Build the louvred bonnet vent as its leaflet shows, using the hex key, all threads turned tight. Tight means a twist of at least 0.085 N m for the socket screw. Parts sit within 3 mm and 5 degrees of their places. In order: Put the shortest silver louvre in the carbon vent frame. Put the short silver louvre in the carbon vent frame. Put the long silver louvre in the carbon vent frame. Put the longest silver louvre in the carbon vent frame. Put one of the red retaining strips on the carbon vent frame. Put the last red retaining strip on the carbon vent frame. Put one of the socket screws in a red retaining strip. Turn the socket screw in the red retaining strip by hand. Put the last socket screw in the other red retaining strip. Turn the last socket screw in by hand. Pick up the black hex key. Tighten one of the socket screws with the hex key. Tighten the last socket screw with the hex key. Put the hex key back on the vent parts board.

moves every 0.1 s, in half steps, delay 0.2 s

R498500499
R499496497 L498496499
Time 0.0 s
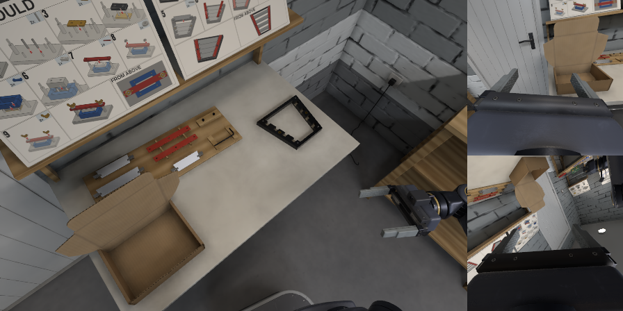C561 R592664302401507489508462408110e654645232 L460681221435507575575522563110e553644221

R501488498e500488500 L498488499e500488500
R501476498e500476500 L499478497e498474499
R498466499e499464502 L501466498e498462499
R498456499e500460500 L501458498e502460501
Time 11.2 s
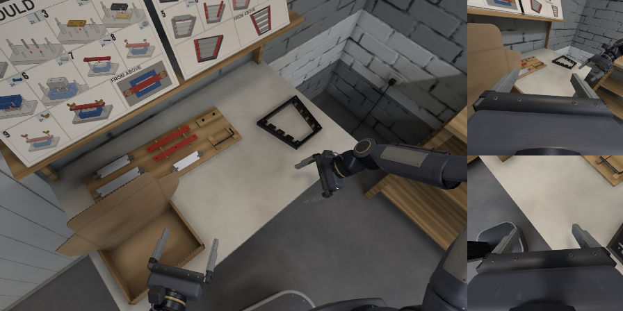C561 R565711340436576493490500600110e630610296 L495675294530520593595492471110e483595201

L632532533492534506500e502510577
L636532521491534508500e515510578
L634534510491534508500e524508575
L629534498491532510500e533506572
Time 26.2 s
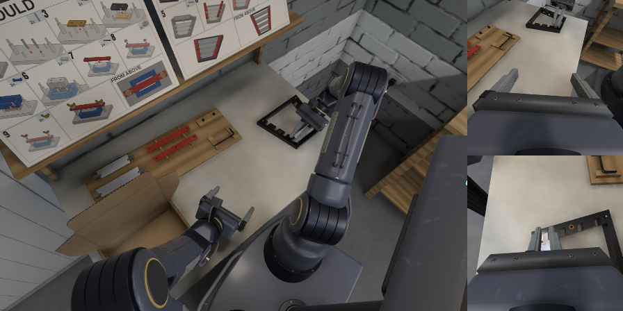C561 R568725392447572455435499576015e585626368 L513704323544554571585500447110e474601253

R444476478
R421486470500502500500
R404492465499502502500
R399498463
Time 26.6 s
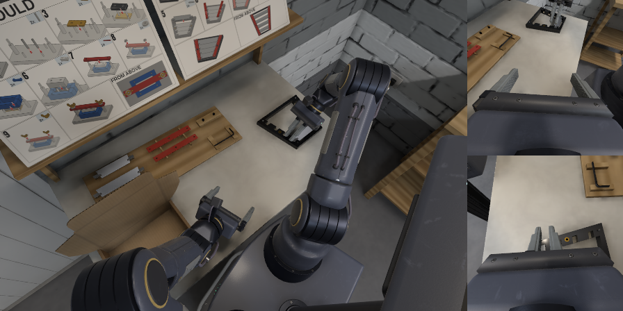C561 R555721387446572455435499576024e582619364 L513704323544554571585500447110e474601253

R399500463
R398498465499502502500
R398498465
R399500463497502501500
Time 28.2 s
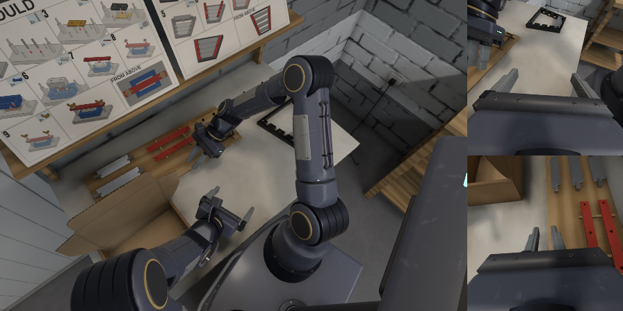C561 R470722358443568454437500578024e547620365 L513704323544554571585500447110e474601253

R398500465499502502500e433524493
R397500462e430524490
R400500465499502502500e431524486
R398498465499502504500e428528481
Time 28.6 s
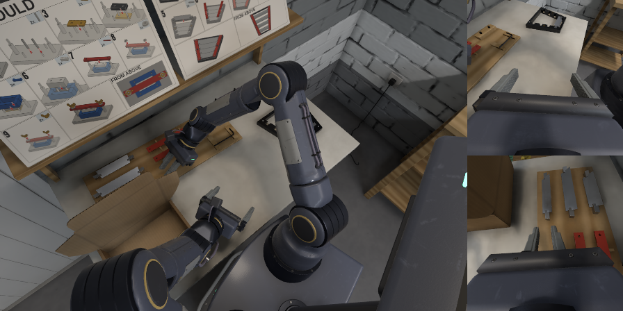C561 R445722350442567454438500579024e533625364 L513704323544554571585500447110e474601253

R398500465
R397500467
R399500475499502502500
R398500490
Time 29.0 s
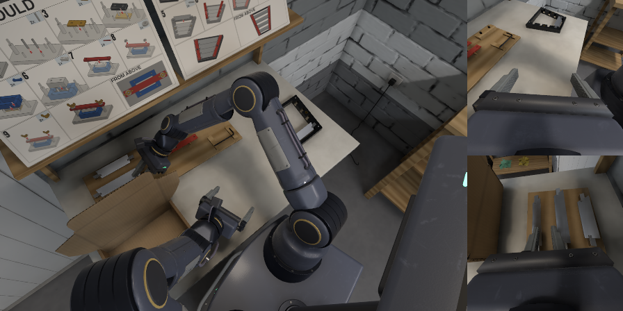C561 R423723343441566454439500579024e517631358 L513704323544554571585500447110e474601253

R397500506499502502500
R399498520
R401498527499502502500
R416500525
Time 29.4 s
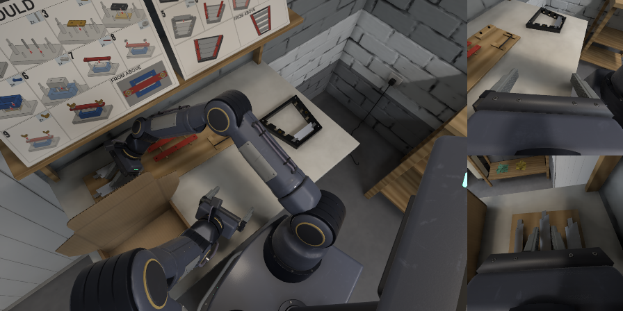C561 R404723344440565454439501579024e503642352 L513704323544554571585500447110e474601253

R444500518501502503500
R469498511
R488498505
hold
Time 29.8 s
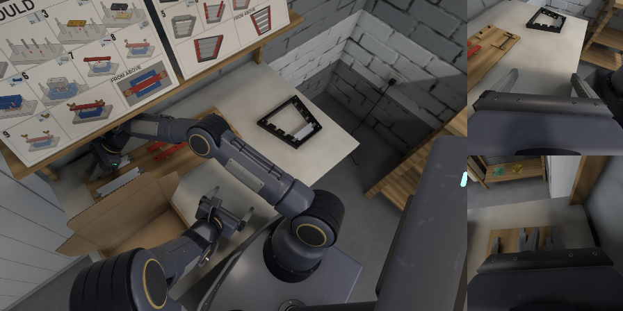C561 R390723348439565454440500580024e494656346 L513704323544554571585500447110e474601253

hold
R504504499503500497500
R506512500504500493500
R506520500507500492500
R506524500507500492500
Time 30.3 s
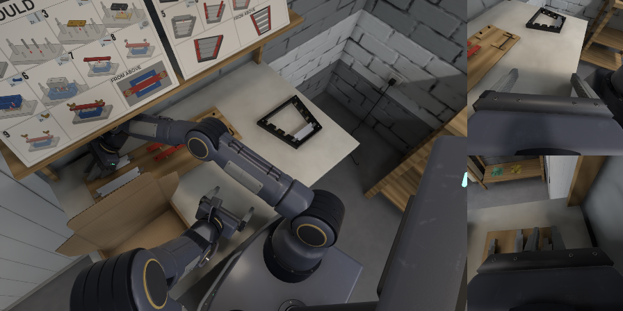C561 R391724348440566455440500580024e493657345 L513704323544554571585500447110e474601253

R504520499
R503512499
R503504499501502498500
hold
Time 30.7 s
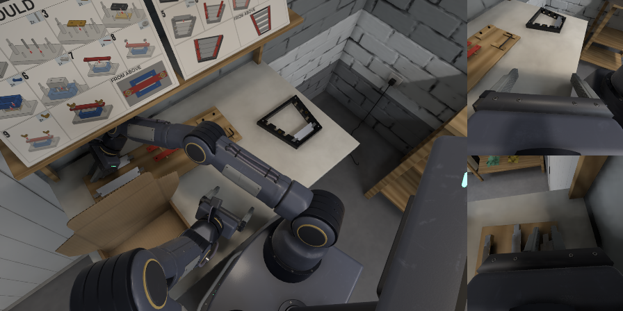C561 R391729348443570457440500580024e492660344 L513704323544554571585500447110e474601253

R501498498500500500500
hold
R503498499500500500476
hold
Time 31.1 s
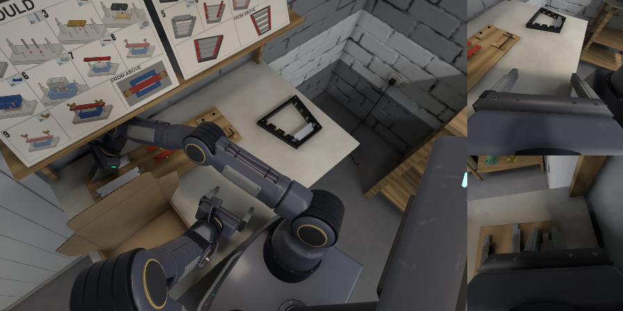C561 R391729349443571458440500580024e492660344 L513704323544554571585500447110e474601253

hold
hold
hold
hold
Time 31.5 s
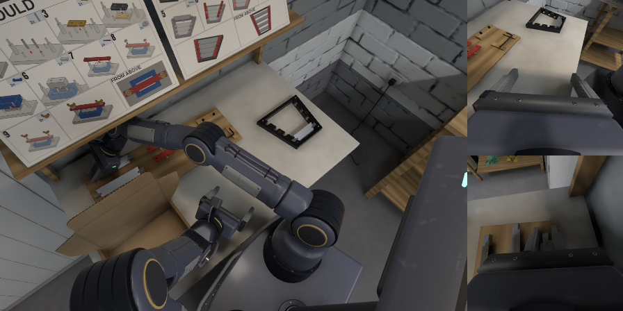C561 R391729349443571458440500580020e492660344 L513704323544554571585500447110e474601253

hold
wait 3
R501494498501500503500
R501490498503500503500
R503486499512500508500
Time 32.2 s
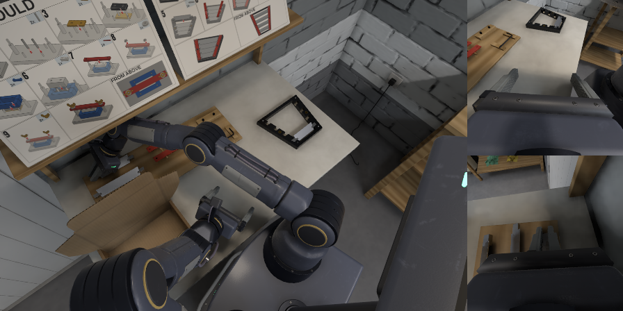C561 R391728349443570458440499580011e492659344 L513704323544554571585500447110e474601253

R503484497520500515500
R506478494525500519500
R511476491525500519500
R523474487521500513500e526440504
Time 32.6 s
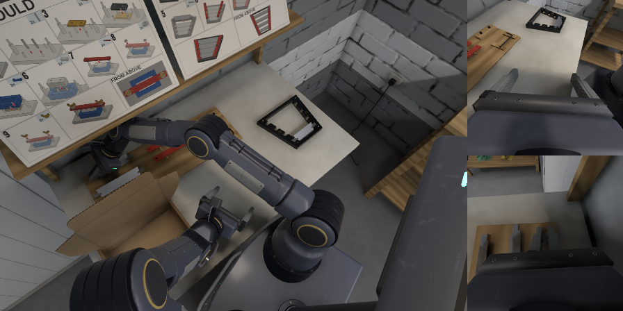C561 R392726348436569467441484579011e495649345 L513704323544554571585500447110e474601253

R540474481514500509500e533440509
R560478477e544442519
R576488480e553452530
R588494489e561460539
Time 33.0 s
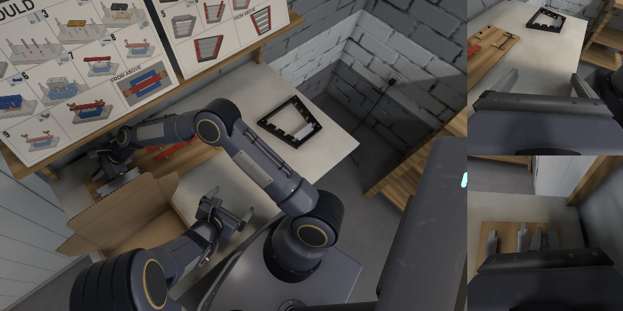C561 R399721345431568474443471577011e503636348 L513704323544554571585500447110e474601253

R592496501497498497500e565470540
R598498517495498496500e571474542
R600498528493500496500
R600500537492500493500
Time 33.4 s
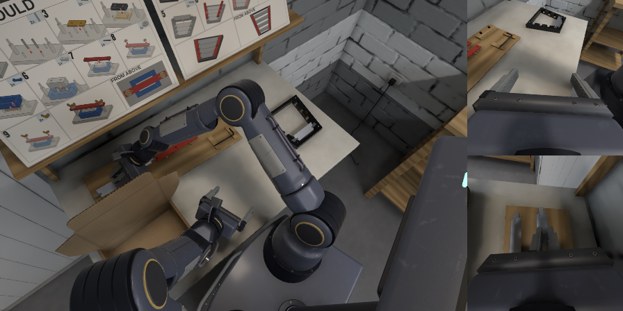C561 R418720345432568473442473577011e517628357 L513704323544554571585500447110e474601253

R601500539490498492500
R599500538490498492500
R601500539490500492500
R599500538490500492500
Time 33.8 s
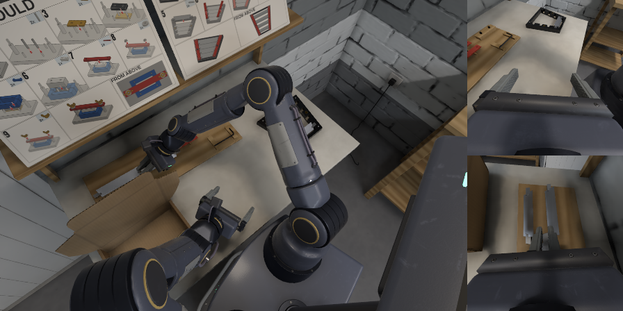C561 R442720354435569468441482579011e533624364 L513704323544554571585500447110e474601253

R600500541490500491500e553482505
R599498538489500490500e546482500
R599498538490500492500e546486502
R600500537490498492500
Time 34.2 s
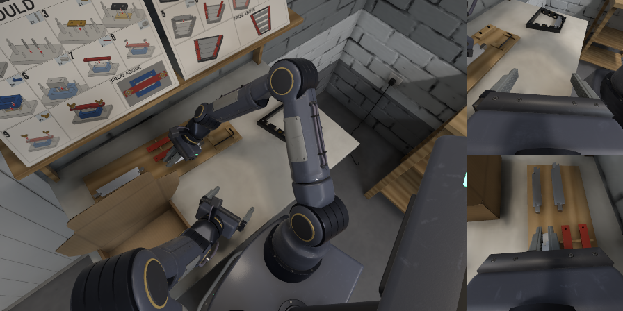C561 R460720362439570464441490580011e545621365 L513704323544554571585500447110e474601253

R602500535490498492500
R600500535492498493500
R601500533491498495500
R601500533491496495500
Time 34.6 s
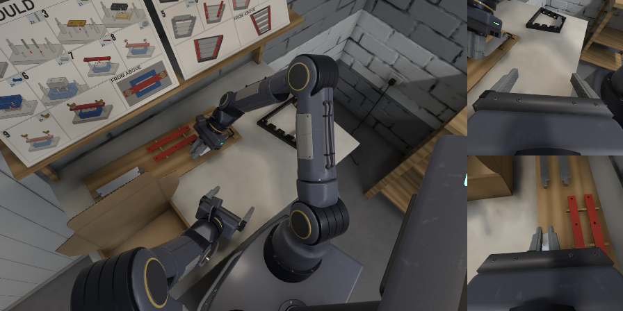C561 R484720371443570458440499580011e555618366 L513704323544554571585500447110e474601253

R601500533492496493500
R603498533494496494500
R603498531494498494500
R601500533491498495500
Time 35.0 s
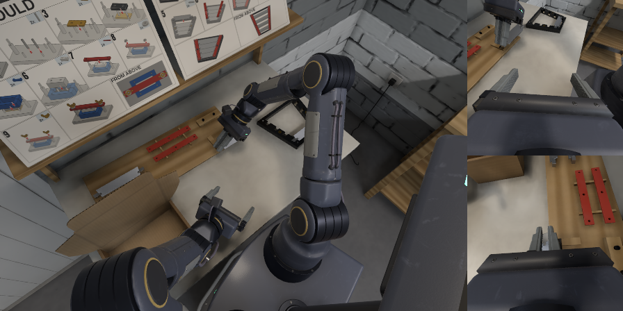C561 R505721379447570452438506578011e564618366 L513704323544554571585500447110e474601253

R599500532491498495500
R601500533492498493500
R601498531492498493500
R600498530492496493500e519522513
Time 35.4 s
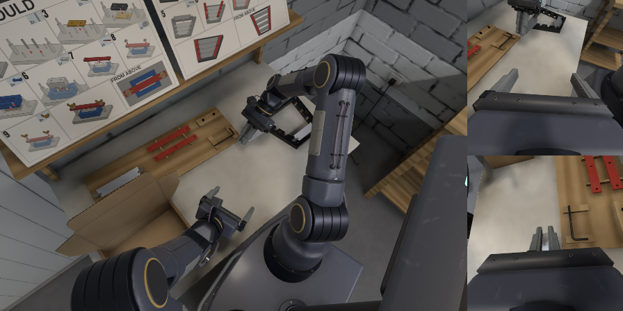C561 R527721386450569447437514577011e570621367 L513704323544554571585500447110e474601253

R603500533493498496500e518528514
R599500532493498496500
R597500532493498496500
R584506525494498494500
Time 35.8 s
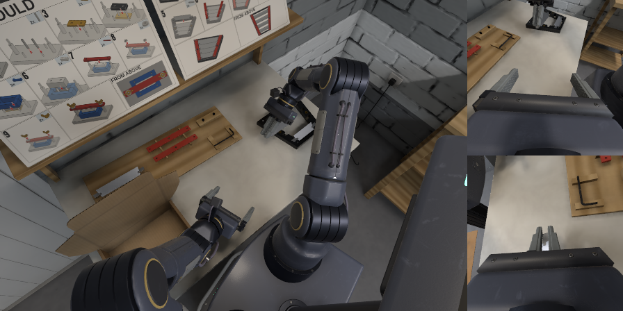C561 R545721393453568443437519575011e575626370 L513705323544554571585500447110e474601253

R560514517495498496500
R535516509497498497500
R514512502
R503506499
